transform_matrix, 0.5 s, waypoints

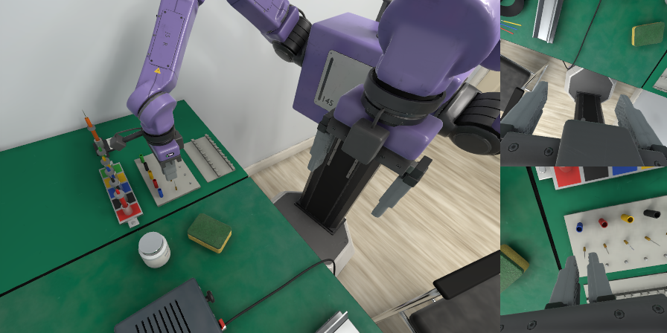R 520 -244 91, 1 0 -100, -17 -99 0, 16. L 430 137 340, 0 0 -100, 0 -100 0, 94. Base. Camera 692 182 600, -51 -44 -74, -71 70 7
right matrix: 0.985 -0.172 0.006 0.520 -0.172 -0.985 -0.003 -0.244 0.006 0.002 -1.000 0.091; gripper: 0.016
left matrix: 1.000 0.000 0.000 0.430 0.000 -1.000 0.000 0.137 0.000 0.000 -1.000 0.340; gripper: 0.094
base: 0.000 0.000 0.000

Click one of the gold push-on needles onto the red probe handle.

right matrix: 0.985 -0.171 -0.001 0.506 -0.171 -0.985 -0.001 -0.242 -0.001 0.001 -1.000 0.022
left matrix: 1.000 0.000 0.000 0.431 0.000 -1.000 0.000 0.137 0.000 0.000 -1.000 0.340
